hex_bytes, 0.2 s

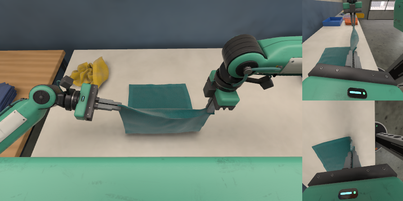R 199 425 242, 0 100 -6, 0 -6 -100, 4. L -112 425 247, 96 30 0, -5 17 -98, 3. Base. Head 0 57. Camera 666, 0 84 54, 100 0 0

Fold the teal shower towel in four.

7FD803805800800800FFF7FE7FC801800800800F42800800800800800
